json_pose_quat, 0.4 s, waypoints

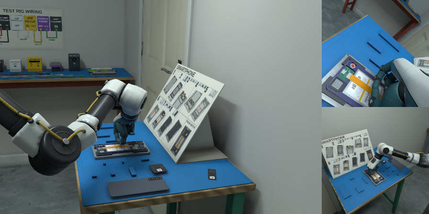R 489 -376 25, 0 0 -100, 73 68 0, 0, tips 18 40 106, 21 50 107, 6 45 63, -10 43 56, -22 42 51. Base. Camera -438 -890 480, 89 35 -28, 38 -92 4
{"arm": {"position": [0.489, -0.376, 0.025], "rotation": [0.001, -0.400, -0.916, -0.001], "gripper": 0.000, "thumb": [0.018, 0.040, 0.106], "index": [0.021, 0.050, 0.107], "middle": [0.006, 0.045, 0.063], "ring": [-0.010, 0.043, 0.056], "little": [-0.022, 0.042, 0.051]}, "base": [0.000, 0.000, 0.000]}

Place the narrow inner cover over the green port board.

{"arm": {"position": [0.488, -0.378, 0.031], "rotation": [0.002, -0.410, -0.912, -0.001], "gripper": 0.002, "thumb": [0.017, 0.031, 0.107], "index": [0.019, 0.062, 0.108], "middle": [0.006, 0.043, 0.069], "ring": [-0.010, 0.042, 0.060], "little": [-0.021, 0.040, 0.054]}, "base": [0.000, 0.001, 0.000]}
